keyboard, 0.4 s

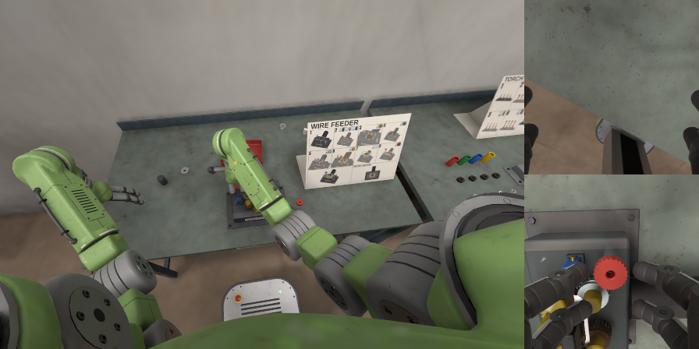R -91 703 387, 0 100 0, -13 0 99, 36, tips 19 -26 147, 18 26 146, -18 25 146, -18 -26 146. L -472 627 253, 0 100 0, 80 0 61, 126, tips 18 74 147, 18 -74 147, -18 -74 147, -18 74 147. Base. Head -8 58. Camera 830, 0 85 53, 100 0 0

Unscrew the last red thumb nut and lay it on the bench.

R> x10 thumb 0 6 0 index 0 -5 -1 middle 0 -4 0 ring 0 4 0
